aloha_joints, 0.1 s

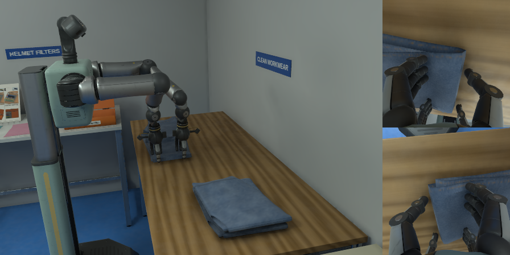R joints 93 3 -118 101 -58 -5 98, 419 52 828, 3 8 -100, 1 100 9, 75, tips 0 -47 145, 23 46 147, 0 46 147, -23 46 147. L joints 93 4 -121 74 -66 11 -110, 556 53 830, -3 10 -99, -2 -100 -10, 74, tips 0 47 145, 23 -45 147, 0 -45 146, -23 -45 147. Torso joints 752. Base. Camera 255 -1683 1558, 19 93 -32, 98 -22 -5
[1.624, 0.072, -2.117, 1.295, -1.160, 0.189, -1.916, 0.59, 0.000, 0.047, 0.145, 0.023, -0.045, 0.147, 0.000, -0.045, 0.146, -0.023, -0.045, 0.147, 1.622, 0.044, -2.053, 1.768, -1.009, -0.085, 1.709, 0.59, 0.000, -0.047, 0.145, 0.023, 0.046, 0.147, 0.000, 0.046, 0.147, -0.023, 0.046, 0.147, 0.752, 0.000, 0.000, 0.000]

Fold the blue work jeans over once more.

[1.619, 0.071, -2.119, 1.294, -1.157, 0.186, -1.916, 0.60, 0.000, 0.047, 0.145, 0.023, -0.045, 0.147, 0.000, -0.045, 0.146, -0.023, -0.045, 0.146, 1.619, 0.042, -2.055, 1.764, -1.008, -0.086, 1.707, 0.60, 0.000, -0.047, 0.145, 0.023, 0.045, 0.147, 0.000, 0.045, 0.147, -0.023, 0.045, 0.147, 0.752, 0.000, 0.000, 0.000]
